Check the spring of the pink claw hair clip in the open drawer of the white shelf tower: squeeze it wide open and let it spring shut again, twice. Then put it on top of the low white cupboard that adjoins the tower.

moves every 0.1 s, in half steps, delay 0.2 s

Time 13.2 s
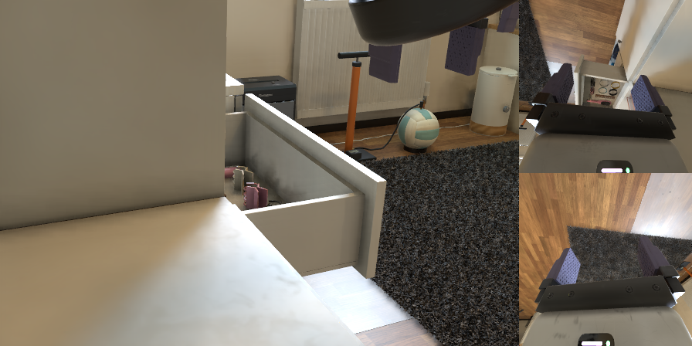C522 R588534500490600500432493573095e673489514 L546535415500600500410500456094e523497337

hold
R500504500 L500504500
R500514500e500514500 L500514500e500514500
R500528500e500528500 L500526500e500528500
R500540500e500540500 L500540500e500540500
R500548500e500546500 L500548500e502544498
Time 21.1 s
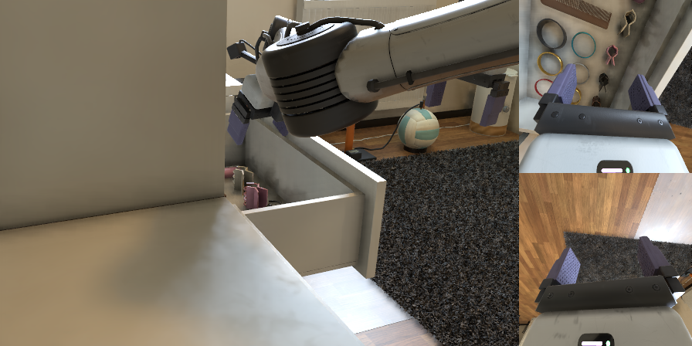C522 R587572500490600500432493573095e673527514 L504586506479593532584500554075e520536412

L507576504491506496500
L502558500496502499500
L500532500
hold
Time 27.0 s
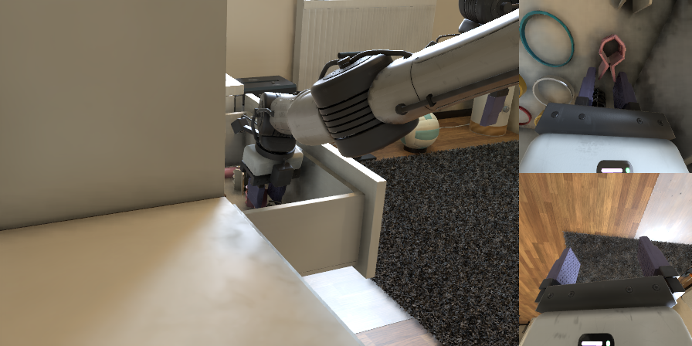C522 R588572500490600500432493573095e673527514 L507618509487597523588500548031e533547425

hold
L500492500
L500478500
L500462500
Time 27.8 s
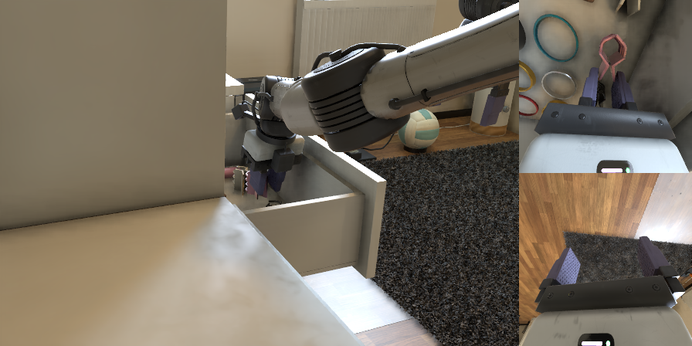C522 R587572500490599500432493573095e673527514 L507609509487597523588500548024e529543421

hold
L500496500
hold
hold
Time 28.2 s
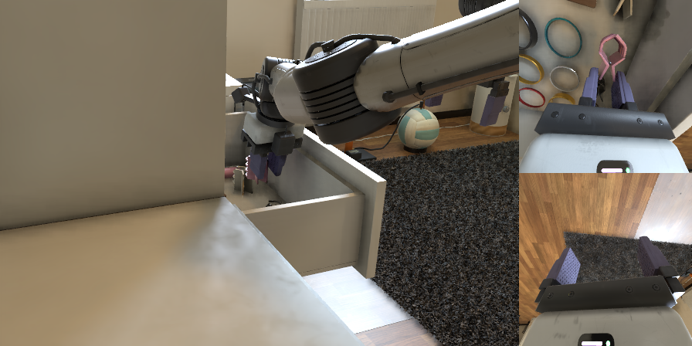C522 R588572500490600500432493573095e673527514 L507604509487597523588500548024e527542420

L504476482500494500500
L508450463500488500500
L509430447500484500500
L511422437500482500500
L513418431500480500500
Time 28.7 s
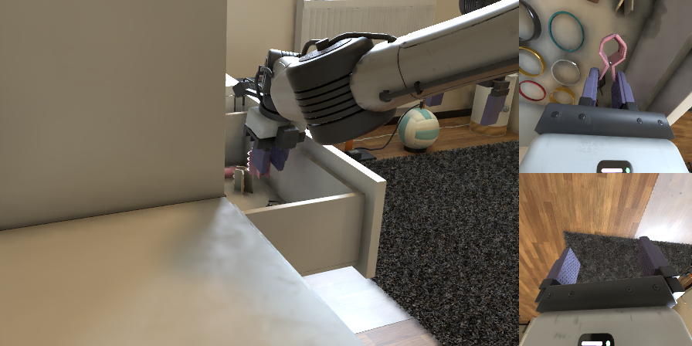C522 R588571501490600500432493573095e673527514 L508599506486597522586500552024e524540416

L514422427500480498500e460460428
L516432417498480498500e465462425
R500500500 L513442409498480500500
L513454401498480500500
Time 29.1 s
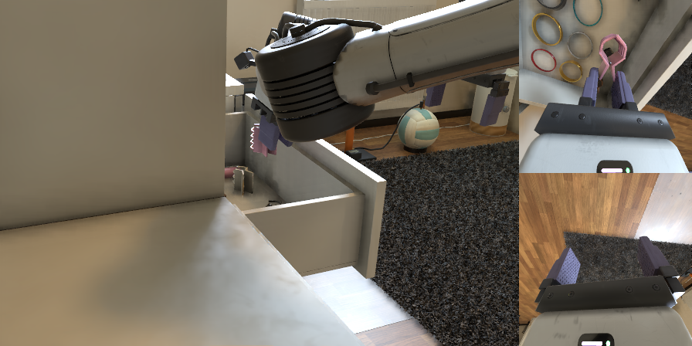C522 R588571500490599500432493573095e673527514 L511582492483596521578500563024e516534401

L512464396498482500500
L512470394500482498500
L512470394500480498500
L512472394498480500500
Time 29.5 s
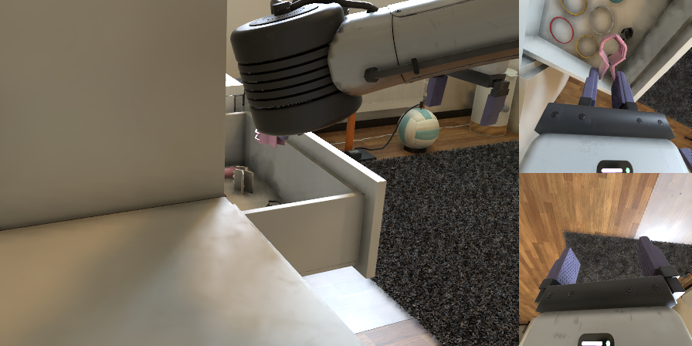C522 R588571500490599500432493573095e673527514 L513572472481596518569500573024e510527383

L512472394498482500500
L512472394498482500500
L508472393498480500500
L499476391498478498500
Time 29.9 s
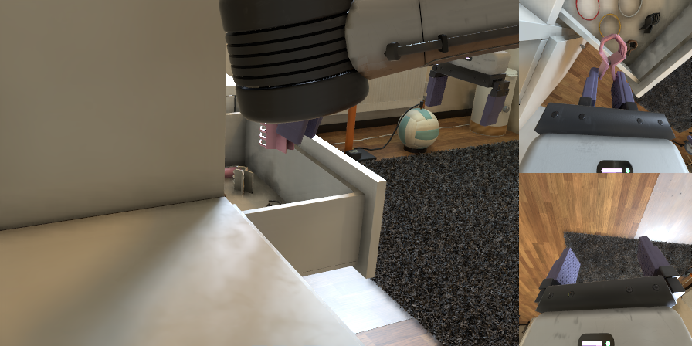C522 R588571500490599500432493573095e673527514 L516566451479596515558500581024e509518364

L484482392500478498500
L467492395500476500500
L454500400500476500500
L444506408500476500500
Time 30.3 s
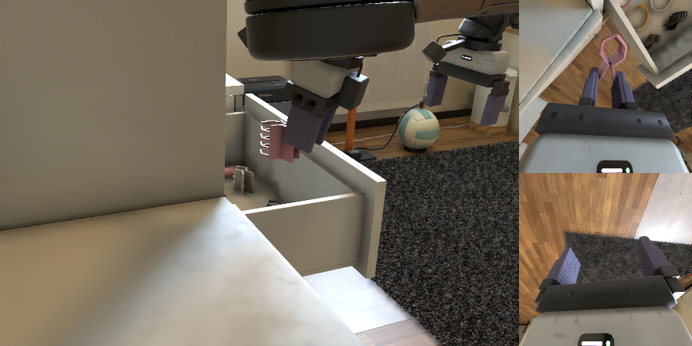C522 R588571501490599500432493573095e673527514 L516561429477597512545500589024e512502344

L439510411498476500500
L437512413498476500500e534450454
L437516413500476500500e533460462
L443524424500478500500e524474472
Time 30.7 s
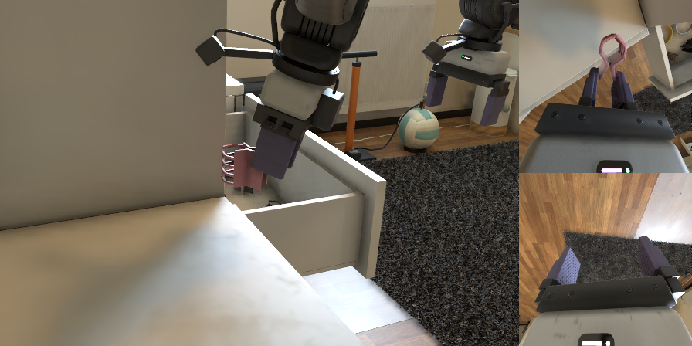C522 R588571500490599500432493573095e673527514 L505562409475597508529500596024e520486330

L452532439500482500500
L464538466500490500500
L477540485500496500500
L486538497
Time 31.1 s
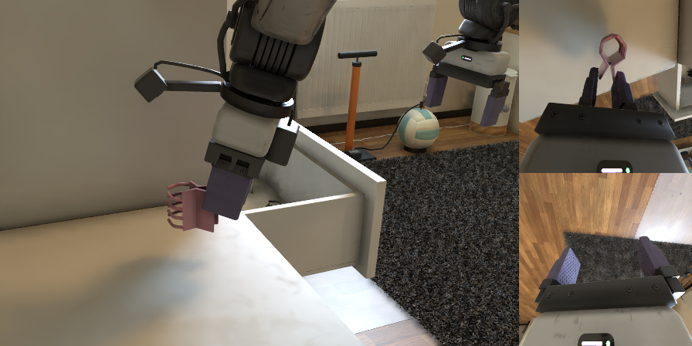C522 R588572500490599500432493573095e673527514 L492568392474597504513500599024e525480324

L492530500
L496518501
hold
L500500500
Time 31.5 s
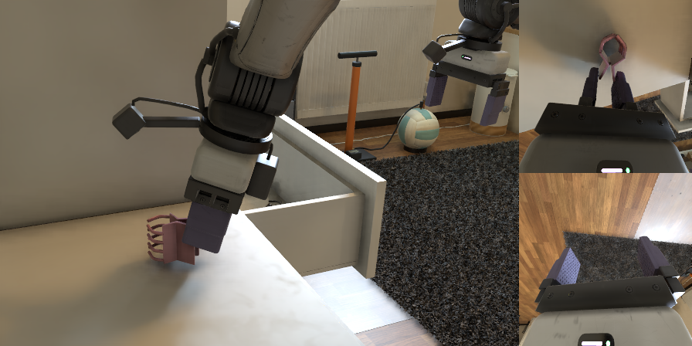C522 R588571500490600500432493573095e673527514 L490575391475597503512500599024e523483326

hold
L502500500500500500516
hold
L500500500
hold
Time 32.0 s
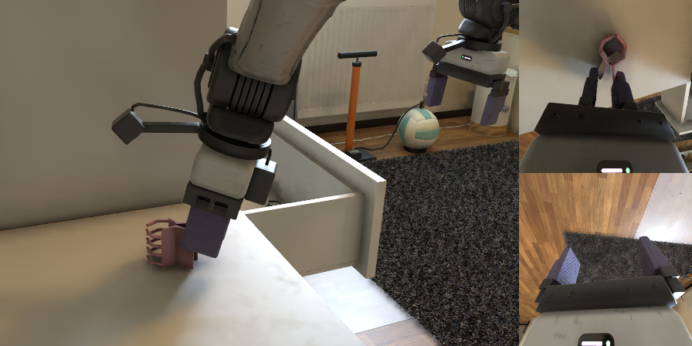C522 R588571500490600500432493573095e673527514 L489575391474597503512500599025e523483327

hold
hold
L500496500500500500530
L504478499
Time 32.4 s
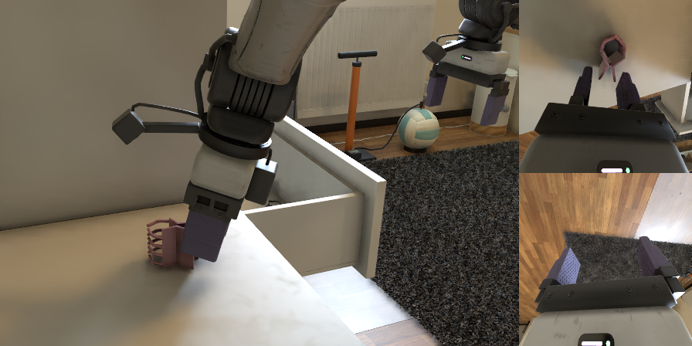C522 R588571500490600500432493573095e673527514 L489575391474597503512500599040e523483327

L511456498
L515434499
L519420498
L521410498e533466472
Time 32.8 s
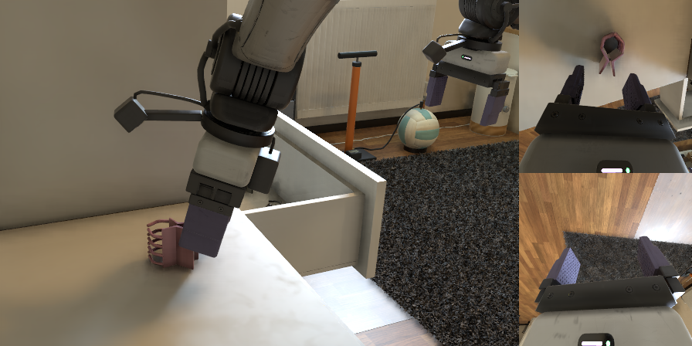C522 R588571500490600500432493573095e673527514 L491569391474597503512500599070e526479324

L523408497
L521418498
L517434497
L510462500
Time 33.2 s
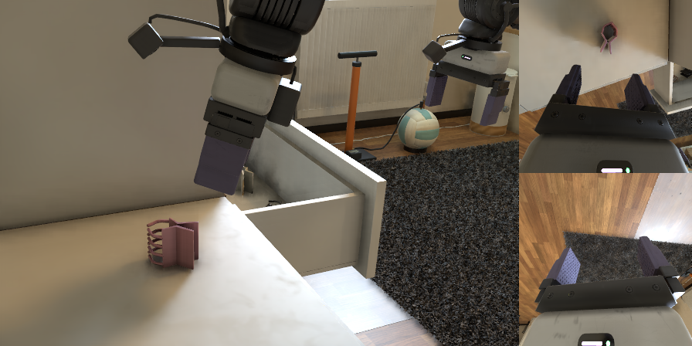C522 R588571500490599500432493573095e673527514 L495553390474597503512500599070e531473319

hold
hold
hold
hold
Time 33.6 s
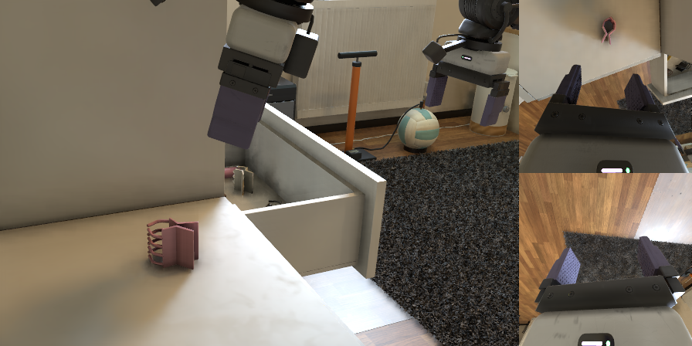C522 R588572500490600500432493573095e673527514 L497544390474597503512500599070e535469317

hold
hold
hold
hold
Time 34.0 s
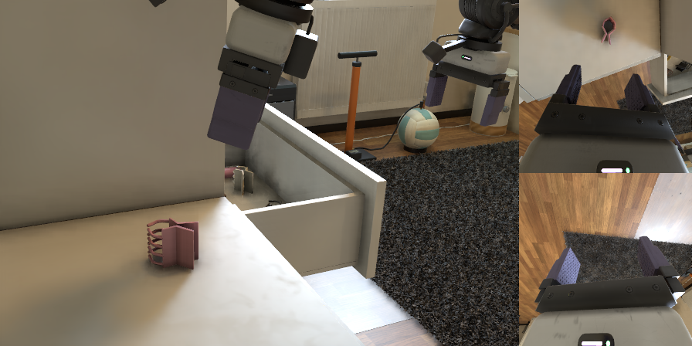C522 R588571500490600500432493573095e673527514 L497544390474597503512500599070e535469317

hold
hold
hold
hold
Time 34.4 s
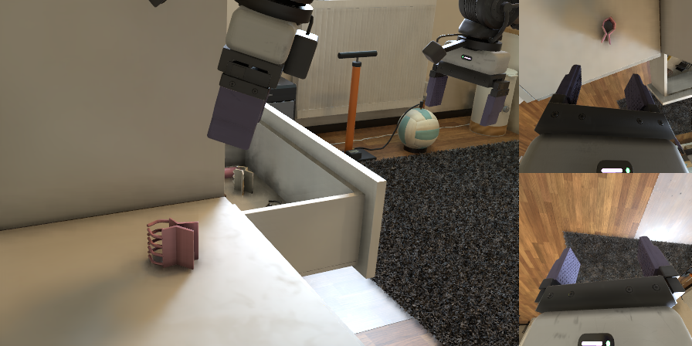C522 R588571500490600500432493573095e673527514 L497544390474597503512500599070e535469317

done
